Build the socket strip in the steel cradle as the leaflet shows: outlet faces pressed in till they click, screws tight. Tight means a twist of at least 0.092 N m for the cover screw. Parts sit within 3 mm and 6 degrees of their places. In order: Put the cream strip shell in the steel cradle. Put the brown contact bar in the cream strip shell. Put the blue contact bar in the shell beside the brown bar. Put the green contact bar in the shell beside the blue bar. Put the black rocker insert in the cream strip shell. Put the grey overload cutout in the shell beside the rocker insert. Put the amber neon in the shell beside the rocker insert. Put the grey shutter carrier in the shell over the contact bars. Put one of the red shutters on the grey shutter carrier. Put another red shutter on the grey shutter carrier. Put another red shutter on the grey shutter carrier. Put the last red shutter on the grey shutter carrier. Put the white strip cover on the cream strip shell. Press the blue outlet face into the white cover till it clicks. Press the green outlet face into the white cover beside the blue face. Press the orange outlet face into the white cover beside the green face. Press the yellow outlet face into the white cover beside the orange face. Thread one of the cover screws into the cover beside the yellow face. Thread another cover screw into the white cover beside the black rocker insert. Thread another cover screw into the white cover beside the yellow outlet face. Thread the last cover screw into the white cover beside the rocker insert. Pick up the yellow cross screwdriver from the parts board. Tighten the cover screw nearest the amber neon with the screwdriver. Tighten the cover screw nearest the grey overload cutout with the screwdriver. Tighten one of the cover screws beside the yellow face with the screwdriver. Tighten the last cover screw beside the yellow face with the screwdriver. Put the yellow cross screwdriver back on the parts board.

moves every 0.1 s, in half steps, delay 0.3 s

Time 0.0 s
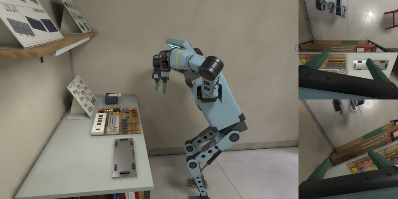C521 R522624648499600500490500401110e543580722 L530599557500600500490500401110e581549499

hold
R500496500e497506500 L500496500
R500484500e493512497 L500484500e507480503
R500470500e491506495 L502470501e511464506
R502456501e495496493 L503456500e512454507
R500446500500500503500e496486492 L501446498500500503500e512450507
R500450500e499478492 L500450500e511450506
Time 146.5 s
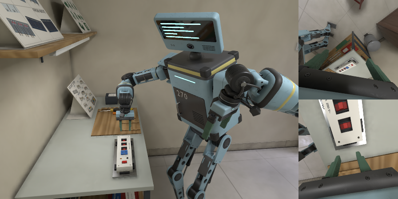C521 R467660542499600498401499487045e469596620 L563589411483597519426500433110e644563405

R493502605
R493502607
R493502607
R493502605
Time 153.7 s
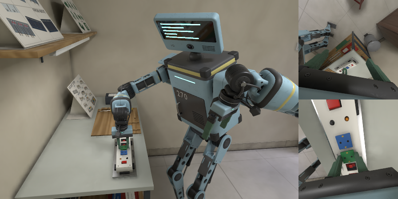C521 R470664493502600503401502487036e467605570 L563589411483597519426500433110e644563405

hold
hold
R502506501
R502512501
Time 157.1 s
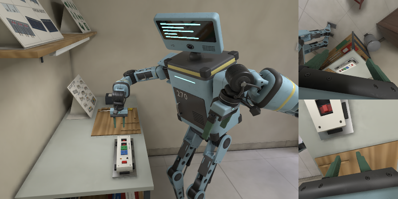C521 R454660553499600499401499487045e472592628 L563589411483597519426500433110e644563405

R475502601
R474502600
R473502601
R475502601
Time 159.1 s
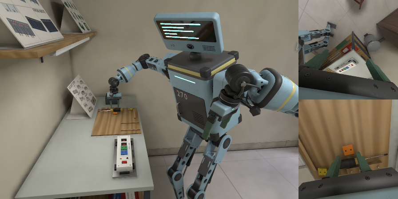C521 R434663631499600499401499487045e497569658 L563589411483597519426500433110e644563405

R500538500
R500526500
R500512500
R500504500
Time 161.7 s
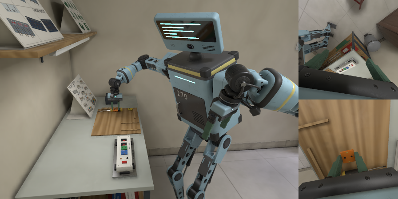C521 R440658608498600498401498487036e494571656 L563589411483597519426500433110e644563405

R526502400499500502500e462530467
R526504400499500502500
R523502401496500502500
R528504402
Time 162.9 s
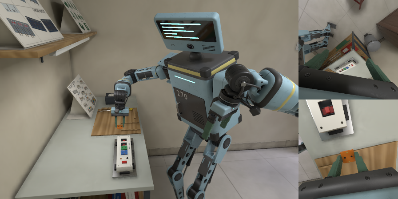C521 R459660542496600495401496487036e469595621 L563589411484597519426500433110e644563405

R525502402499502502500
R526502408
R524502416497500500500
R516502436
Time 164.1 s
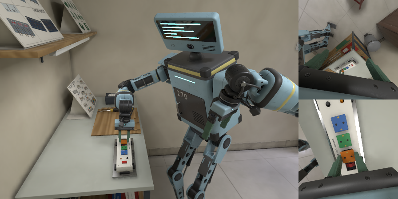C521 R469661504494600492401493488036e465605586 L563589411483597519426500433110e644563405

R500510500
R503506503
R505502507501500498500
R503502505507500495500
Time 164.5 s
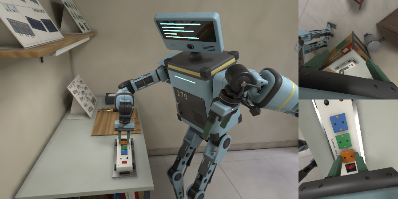C521 R468663504494600492401493488036e465606586 L563589411483597519426500433110e644563405

R500504500512500492500
R498504496509500492500
R498502496505500497500
hold
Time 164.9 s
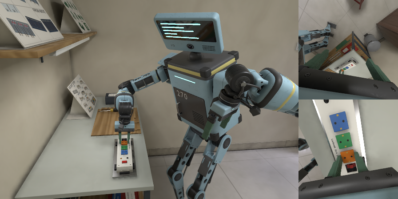C521 R469664505498600497401497487036e465606584 L563589411483597519426500433110e644563405

hold
hold
R500506500
R500512500
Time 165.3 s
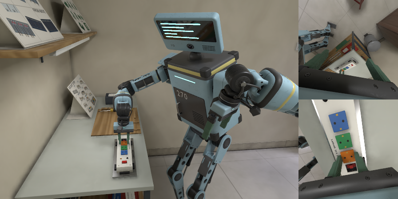C521 R469664504499600499401499487036e465605582 L563589411483597519426500433110e644563405

R500518500
R500522500
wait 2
R500514500
R500508500
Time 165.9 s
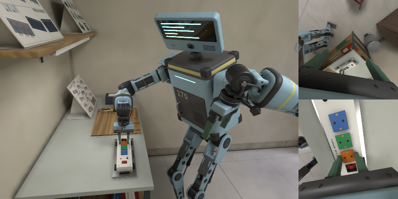C521 R469664504499600499401499487036e466606582 L563589411483597519426500433110e644563405

R500504500
R500502500
R500500500
hold
hold
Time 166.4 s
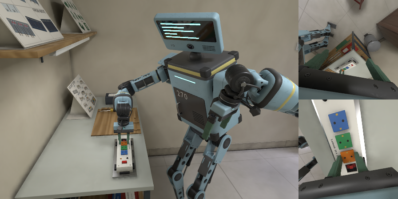C521 R469664504499600499401499487036e465606582 L563589411483597519426500433110e644563405

R500500500498500499510
R500500500500500500506
hold
hold
R500490500
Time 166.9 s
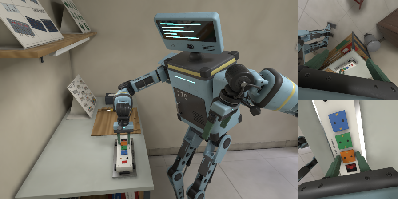C521 R469664505499600499401499487044e466606583 L563589411483597519426500433110e644563405

R499472502
R498470524500500500503
R500486561498502499500
R499498591500506497500
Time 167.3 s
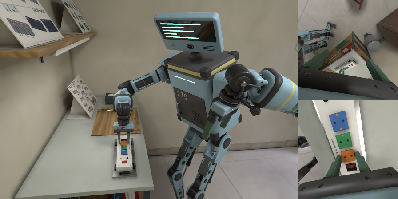C521 R469661505499600499401499487042e465604583 L563589411483597519426500433110e644563405

R497502603501506498500e502482599
R497502603500506500500
R497502603500506500500
R498502604500506500500
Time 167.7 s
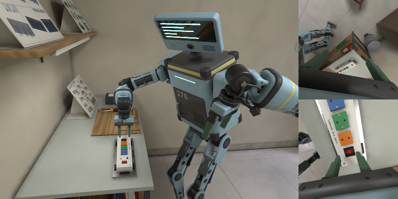C521 R468659522500600499400500490045e465601600 L563589411483597519426500433110e644563405

R498502604502506501500
R497502603503506500500
R497502603501506498500
R498502604500506500500
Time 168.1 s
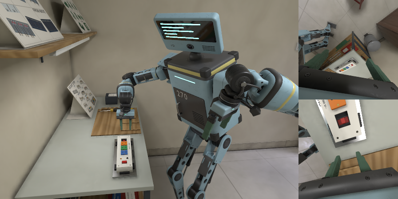C521 R468660545499600499400499495045e470596623 L563589411483597519426500433110e644563405

R498502604500506500500
R498502604500506500500
R497502603501506498500
R497502603501506498500
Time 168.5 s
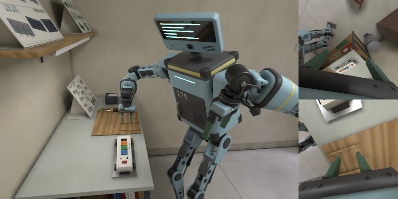C521 R467660568499600499400499500045e481586643 L563589411483597519426500433110e644563405

R497502603500506500500
R498502604500506500500
R498502604500506500500
R498500604500506500500e558452526
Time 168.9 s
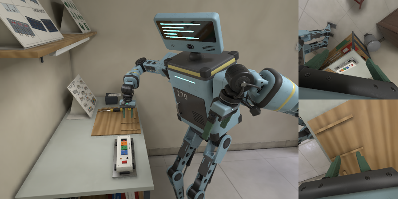C521 R466661591499600499400499505045e495572656 L563589411483597519426500433110e644563405

R497500603500506500500
R497502603500506500500
R498502604501506498500
R497502603501506498500
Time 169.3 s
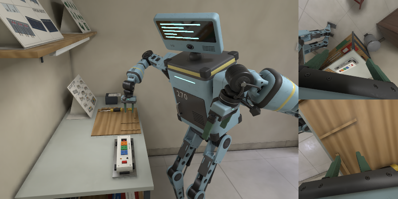C521 R466661615499600499400499509045e507561663 L563589411483597519426500433110e644563405

R497502603500506500500
R499502600500506500500e529486508
R499500594500504500500
R497500577500504500500
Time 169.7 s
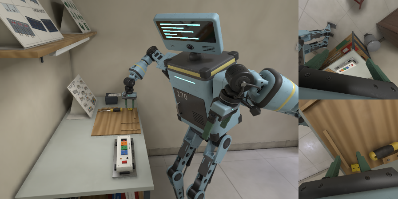C521 R465662638500600499401500514045e515553664 L563589411483597519426500433110e644563405

R499502556
R499500533500502500500
hold
R499500502
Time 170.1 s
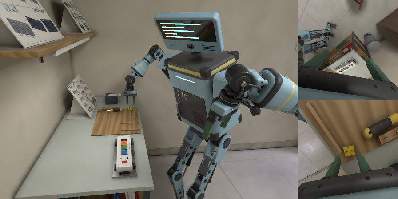C521 R465662655500600499401500517045e519552665 L563589411483597519426500433110e644563405

hold
hold
R500514497500498500500
R500530497500496500500
R500542500
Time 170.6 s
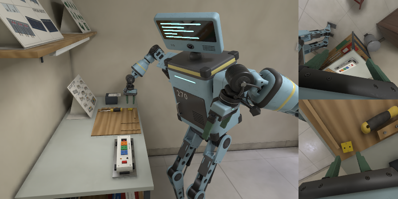C521 R464662657499600499402500517045e519552665 L563589411483597519426500433110e644563405

R500544500
R501538498
R500526500
R500512500
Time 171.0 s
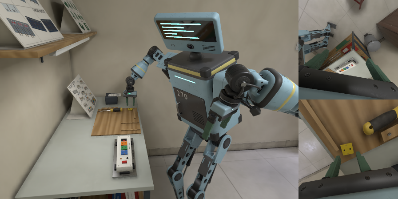C521 R464669657500600499401500516045e514556665 L563589411483597519426500433110e644563405

hold
hold
R500500500500500500460
R500500500500500500460
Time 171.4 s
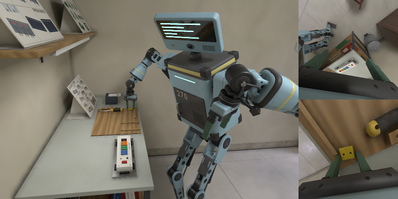C521 R464674656499600499401500516045e512558664 L563589411483597519426500433110e644563405

R500500500500500500462
hold
hold
hold
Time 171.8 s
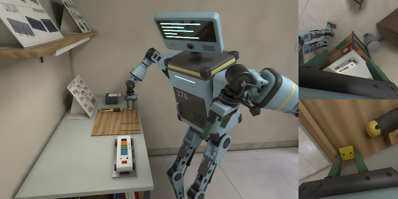C521 R464674656499600499401500516036e512558664 L563589411483597519426500433110e644563405

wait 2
R500482500
R500460500
R501438493500498500500e538474507
R499428482
R502448450501496498500
R502478417
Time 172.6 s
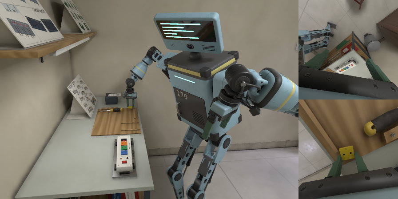C521 R464666656499600499401499515036e517554665 L563589411483597519426500433110e644563405

R499496402501494498500
R501502400501494498500
R503504400501494498500e464530494
R502504399501494498500e464538494
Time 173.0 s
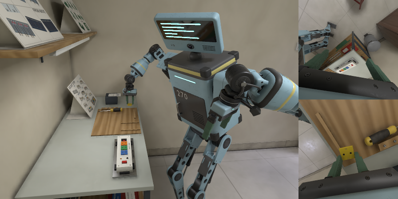C521 R465658640500600500401500512036e517551665 L563589411483597519426500433110e644563405

R501502400500494500500e458542489
R501502400501494498500
R501500400501494498500
R503506400501494498500
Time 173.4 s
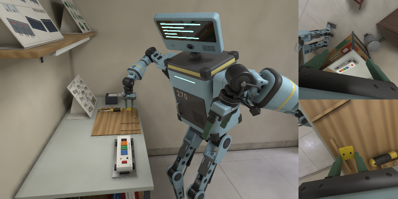C521 R465659618501600501400501507036e508559663 L563589411484597519426500433110e644563405

R502502399500494500500
R501502400500494500500
R501502400501494498500
R502502399501494498500
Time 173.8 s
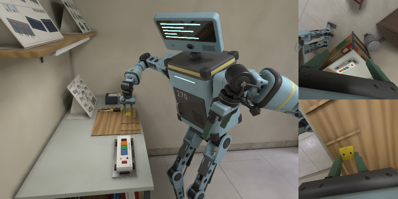C521 R466659595502600502400502503036e496571657 L563589411483597519426500433110e644563405

R503502400501494498500
R502502402501494498500e442554425
R501504400501494498500
R501502400500494500500
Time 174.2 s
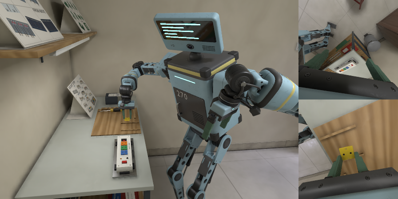C521 R466660573503600503400503498036e482586644 L563589411483597519426500433110e644563405

R502502399500494500500
R503502400501494498500
R502502402501494498500
R502502402501494498500
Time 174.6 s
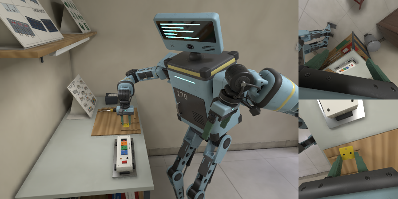C521 R467660550504600504400504494036e471596625 L563589411483597519426500433110e644563405

R503502407501494498500
R501502416
R500502436498496499500
R501500457
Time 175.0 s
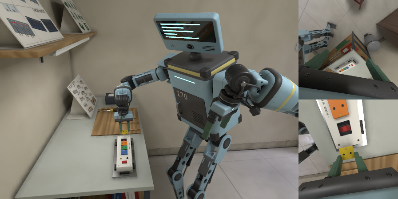C521 R467660529505600506401506489036e466603603 L563589411484597519426500433110e644563405

R501500480
hold
hold
R500506500
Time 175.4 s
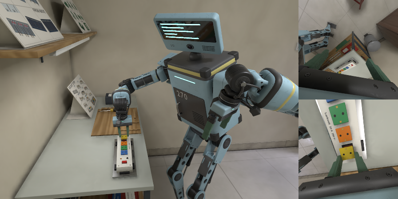C521 R467660519505600506401506487036e465604593 L563589411483597519426500433110e644563405

R500512500
R500514500502500501500
R498510499
R498506496
R497502495
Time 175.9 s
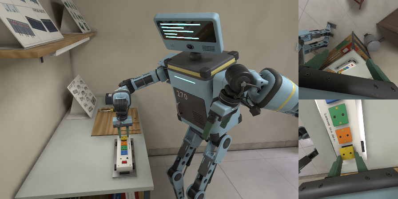C521 R467662519505600506401506487036e465605593 L563589411483597519426500433110e644563405

R498502496493500505500
R500504500487500510500
R502504501488500508500
hold
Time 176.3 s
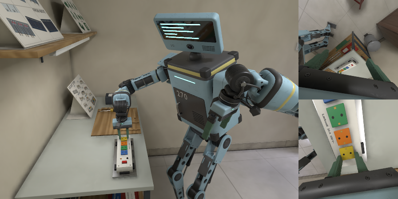C521 R467663518504600506401505487036e465606593 L563589411483597519426500433110e644563405

R502502501
hold
hold
hold
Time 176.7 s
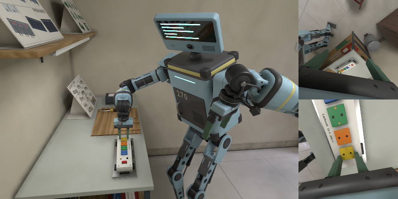C521 R467664518499600499401499487036e466606596 L563589411483597519426500433110e644563405

hold
R500506500
R499510502
R499516502
R499520502
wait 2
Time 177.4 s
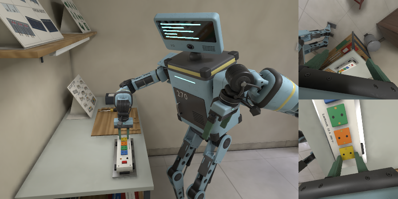C521 R467664518500600498401499487036e466606597 L563589411483597519426500433110e644563405

R500512503
R500506503
R500502503
R500500503
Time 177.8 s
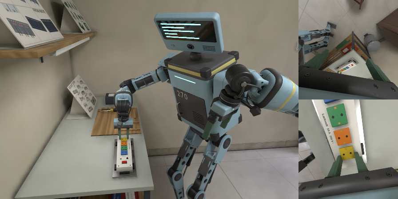C521 R467664518500600499401500487036e466606596 L563589411483597519426500433110e644563405

R499498502
hold
hold
R500500500
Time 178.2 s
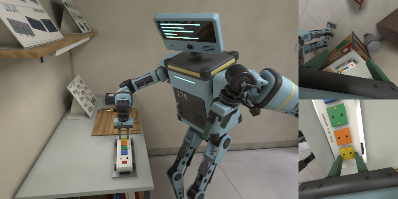C521 R467664518500600499401500487036e466606597 L563589411483597519426500433110e644563405

R500500500500500500510
R500500500500500500506
R500496500
R500482500e495486503
R498468509500500500473
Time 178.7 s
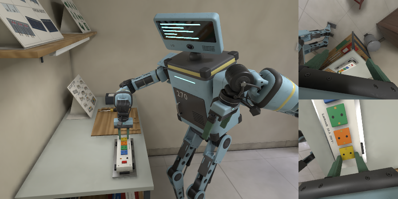C521 R467664518500600499401500487046e466606597 L563589411483597519426500433110e644563405

R490476541500496500500
R481494575500494500500
R476502594500492500500
R475502598500490500500
